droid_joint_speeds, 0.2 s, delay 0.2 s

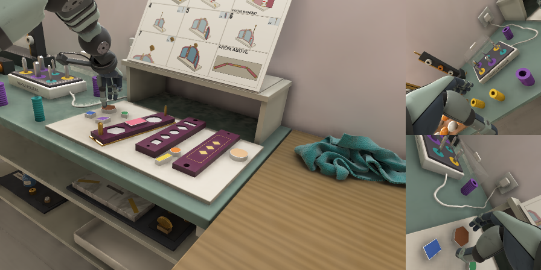R joints 132 30 40 92 35 -8 -41, 602 -184 808, -1 0 -100, 96 27 -1, 49, tips 13 8 105, 20 70 105, 5 70 106, -8 33 56. L joints 170 -16 -27 116 -32 -20 3, 485 242 931, 0 0 -100, -100 0 0, 81, tips 13 10 103, 18 -89 104, 3 -89 105, -11 -90 102. Torso joints 512. Base. Camera -48 -674 1096, 86 27 -43, 34 -94 9

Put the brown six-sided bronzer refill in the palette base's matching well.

[-0.01, -0.01, 0.00, -0.02, -0.01, -0.01, -0.01, 0.40, 0.000, 0.000, 0.000, 0.000, 0.000, 0.000, 0.000, 0.000, 0.000, 0.000, 0.000, 0.000, 0.00, 0.00, 0.00, 0.00, 0.00, 0.00, 0.00, 0.00, 0.000, 0.000, 0.000, 0.000, 0.000, 0.000, 0.000, 0.000, 0.000, 0.000, 0.000, 0.000, 0.000, 0.000, 0.000, 0.00]
